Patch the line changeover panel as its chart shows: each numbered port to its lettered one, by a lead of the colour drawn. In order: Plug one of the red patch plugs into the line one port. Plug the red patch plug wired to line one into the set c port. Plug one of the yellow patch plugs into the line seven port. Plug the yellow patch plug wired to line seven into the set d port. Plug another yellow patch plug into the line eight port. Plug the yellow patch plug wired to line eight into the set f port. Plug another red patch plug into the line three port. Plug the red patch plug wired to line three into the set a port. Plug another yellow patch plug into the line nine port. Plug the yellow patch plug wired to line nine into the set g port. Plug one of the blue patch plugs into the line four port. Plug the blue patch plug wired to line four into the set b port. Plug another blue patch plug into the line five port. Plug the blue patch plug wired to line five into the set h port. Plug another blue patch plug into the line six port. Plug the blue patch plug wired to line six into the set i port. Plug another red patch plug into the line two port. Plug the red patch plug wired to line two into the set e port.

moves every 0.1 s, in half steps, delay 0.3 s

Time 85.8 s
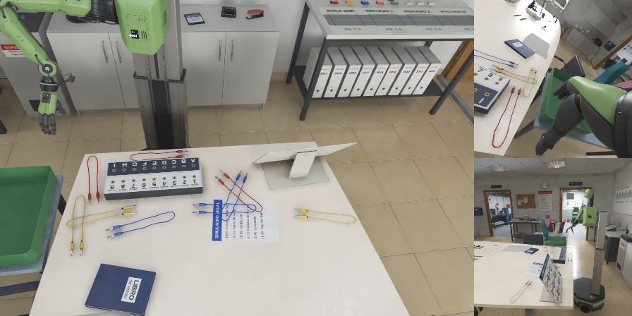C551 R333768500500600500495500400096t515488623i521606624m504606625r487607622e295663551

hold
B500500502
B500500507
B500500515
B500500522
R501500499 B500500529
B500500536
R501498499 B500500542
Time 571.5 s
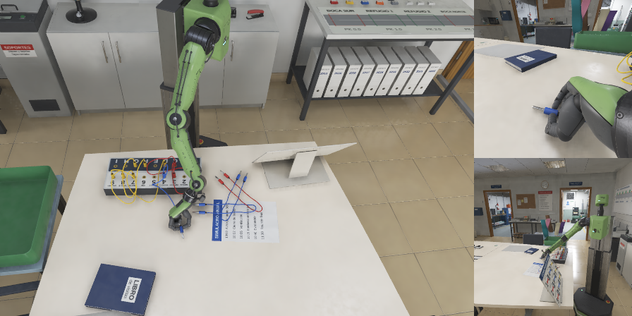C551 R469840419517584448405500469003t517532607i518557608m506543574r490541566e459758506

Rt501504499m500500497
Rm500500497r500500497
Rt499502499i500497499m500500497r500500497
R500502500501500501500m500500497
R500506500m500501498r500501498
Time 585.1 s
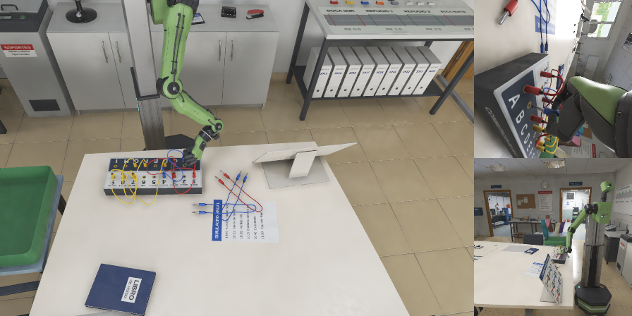C551 R463812496416554489517506402002t517533607i519556610m507545566r490542558e449729525

hold
hold
R499500501
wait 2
R500502500499502499500
R500504500497504497500
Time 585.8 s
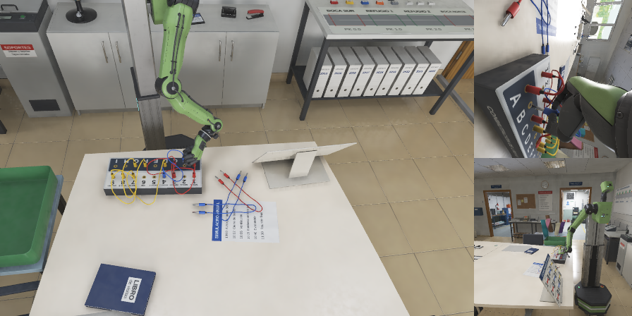C551 R463812496417554489517506402002t517533607i519556610m507545566r490542558e448729525

R500508500
R500510500500502500500
R500508500500502500500
R501506501
hold
hold
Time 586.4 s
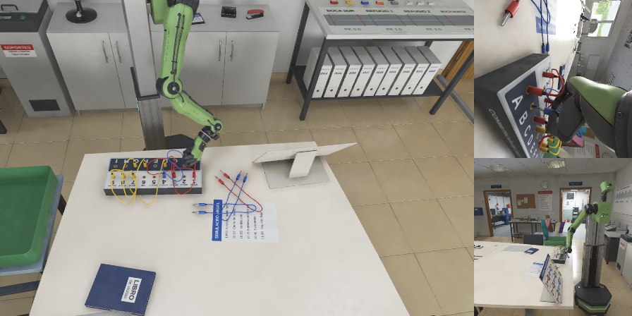C551 R463814496417555490515505401002t517533607i519556610m507545566r490542558e449730525

hold
R500504500500502500500
R500508500
R500510500500504500500
R500514500500504500500
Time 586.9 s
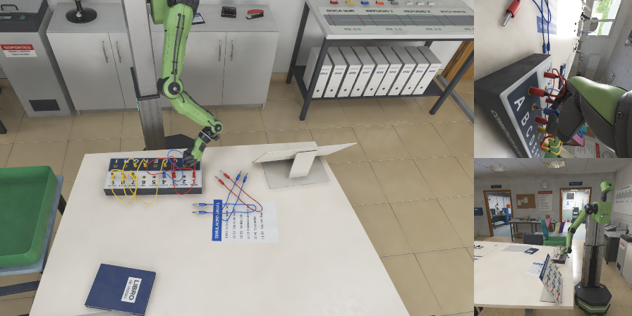C551 R463815496417555491514505401002t517533607i519556610m507545566r490542558e450731526

R500518500500504500500i501494496
R497520500500506500500t501506497i501493496
R497522500500506500500t502507497i501492496m500500499r500501499
R497522500500506500500i502491495m500500498
R497520500t502508496r500501498
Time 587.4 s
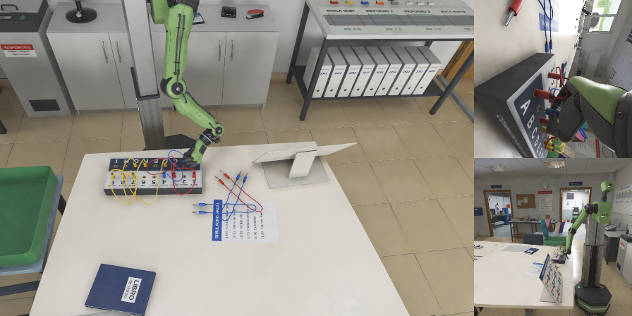C551 R463818496417555494510504401002t516533607i518557609m507545566r490542558e453732528

R497518500503504500500t502509496i502490494m500500498
R497516500501504501500
R497512500
hold
R497506500
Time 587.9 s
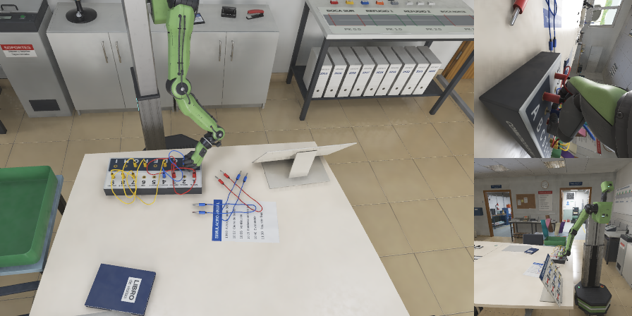C551 R463822496416555498505504400002t515534607i518557609m507545563r490543556e458735531

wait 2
R499504499500500500500
R499500499
R499504499
R499506499501502501500
R499510499
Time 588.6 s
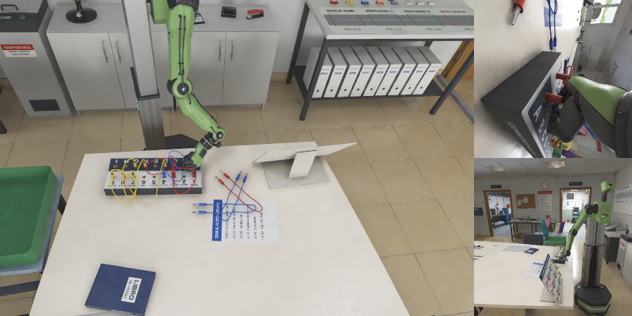C551 R463823496417555498504504400002t515534606i518557609m507545563r490543556e459735532

R499512499501502501500
R499508499500502500500
R499506499
hold
hold
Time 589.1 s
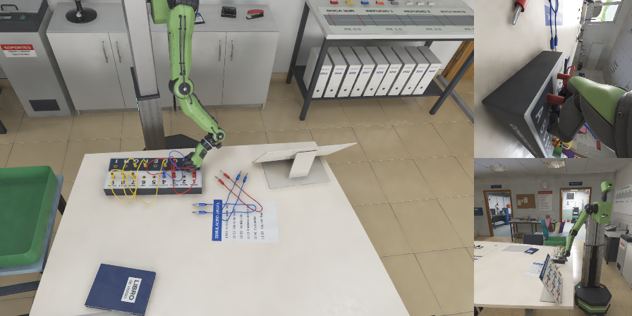C551 R463824496416555500503504400002t515534606i518557609m507545563r490543556e460736533

R500502500
R500500503500500500500
R500504503500502500500
R500508503500504500500
R500512503
R499512501503502500500
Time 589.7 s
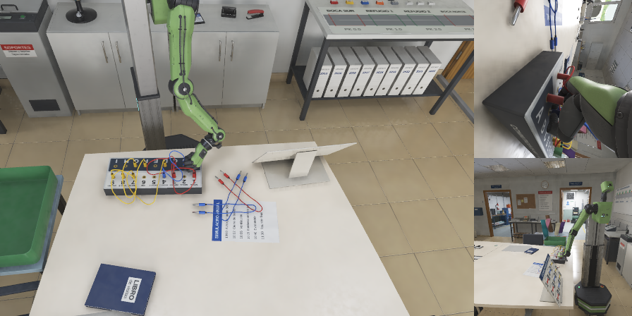C551 R463824496417555500503503400002t515534606i518557609m507545563r490543556e460736533

R500512503503502500500
hold
hold
R501508499508494500500
R502504496511486500500
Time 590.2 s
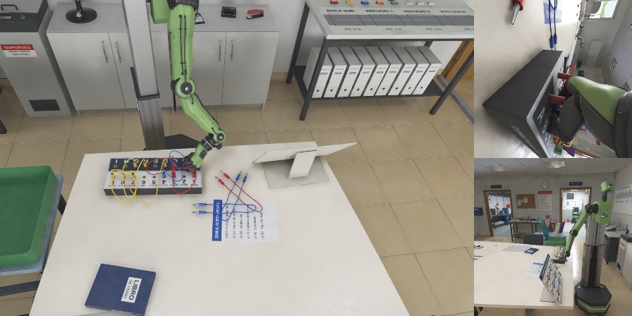C551 R463824496416555501500502400002t515534606i518557609m507545563r490543556e462736534

R502496496511484500500
R502486496507486502500
R500476494503490503500
R500470497500490503500
R500472500500492503500
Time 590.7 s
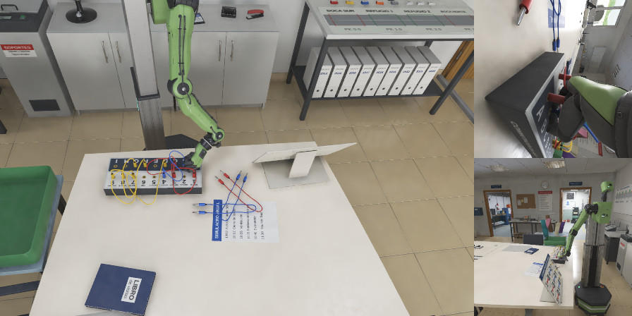C551 R463824496417555498508508401002t516534607i518557609m507545563r490543556e458735532

R500476500500494500500
R500482500500496500500
R500488500500496500500
hold
hold
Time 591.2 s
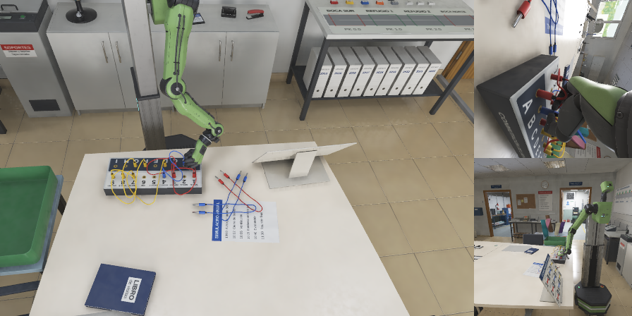C551 R463818495417554492516509402003t520532608i519555609m507545563r490543556e452732527

Ri501496498
Rt500505497i500497499
Rt500504498i500498500
Rt500501499i499502500m500500502r500499502
Rt500496501i499509501m500499507r500499505
Rt500493501i498514501r500497507
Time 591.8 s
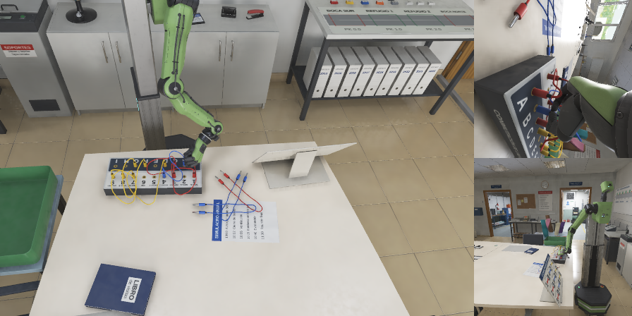C551 R463816495417554490518509402000t517535607i519552607m507545563r490543556e450731526

Rt500492501i498513501m499499508r500498507
Ri499507500r500499505
Rt500498499m500500504r500500503
hold
hold
hold
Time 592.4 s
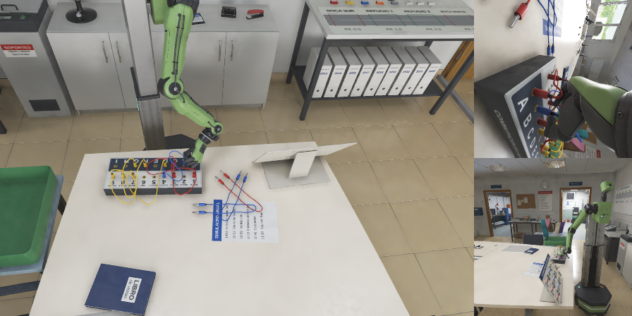C551 R463817495417554490518509402012t517527607i517566608m506543572r490540565e450731526

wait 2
R496502501493508498500
R491506503489516497500
R490510504489516497500
R491512503490514498500
R496514501493510498500
R499512501499506499500
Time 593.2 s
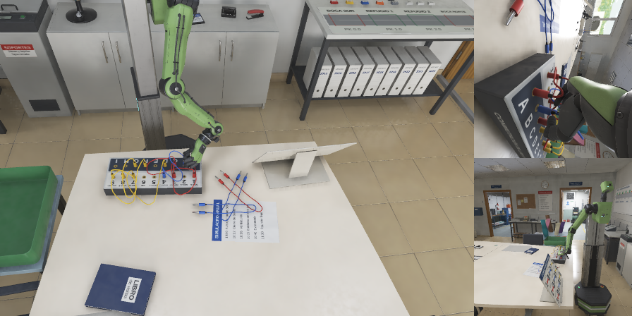C551 R463817496417555493512505401013t517527607i517567608m506543574r490540566e452732528

R499508501
hold
R499500501500500500500
Rm499500501
Rt500504500i500496500
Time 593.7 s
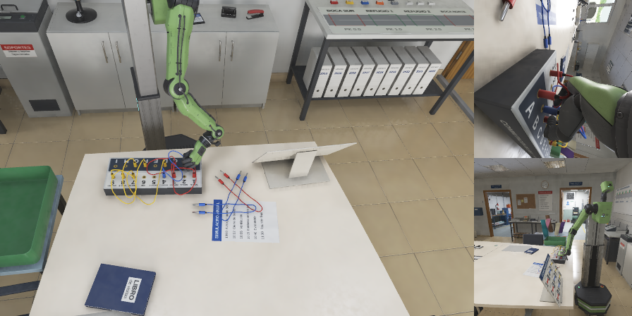C551 R462820496417556497504500400013t517527607i517567608m506543574r490540566e455734530

Rt500505500i500495500m500500501
hold
Ri500495500
R497500500t500497500i501495500
Ri501495500
Ri501495500
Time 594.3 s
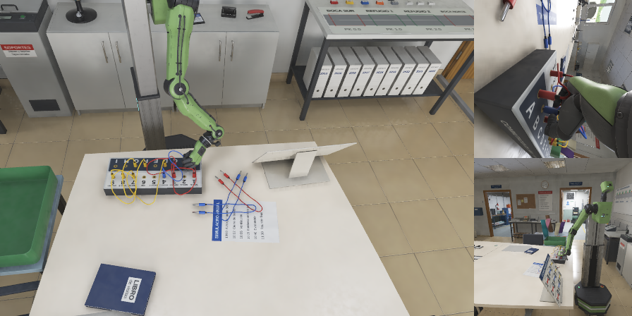C551 R462820496417556497504500400007t517531607i518563608m506544574r490540566e455734530

Ri500495500
Rt500503499i500498498
Rt501510496i501492494m500500498r500500498
Rt502518492i503485490m500500497r500500497
Rt502521489i504481487m500500497r500500497
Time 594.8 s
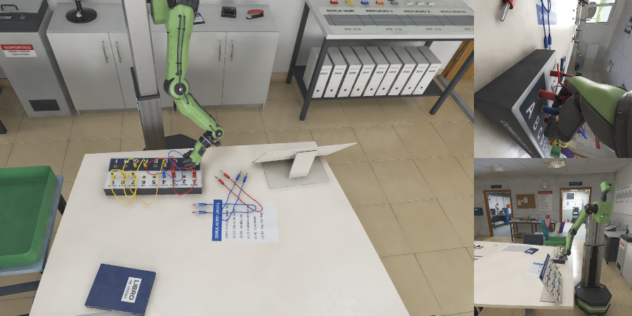C551 R462820496417556497504500400007t517528607i518557609m506544574r490540566e455734530

Rt502520489m500500497r500500497
Ri504480487m500500497r500500497
Rt502520489m500500497r500500497
Rm500500497r500501497
hold
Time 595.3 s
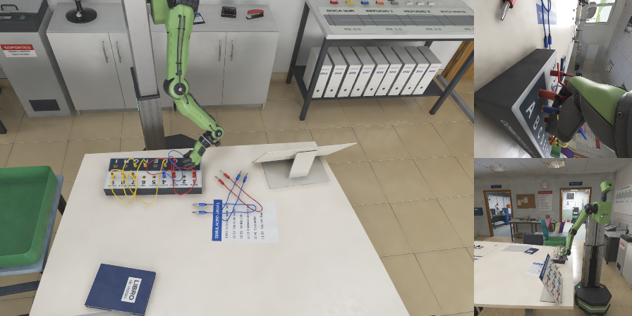C551 R462820496417556497504500400001t518534605i519556607m506544570r490540562e455734530

Rt503520488i505479486m500500497r500501497
hold
R499502501500502500500m500500497r500501498
R499506501
R499510501500502500500
R499514501500504500500
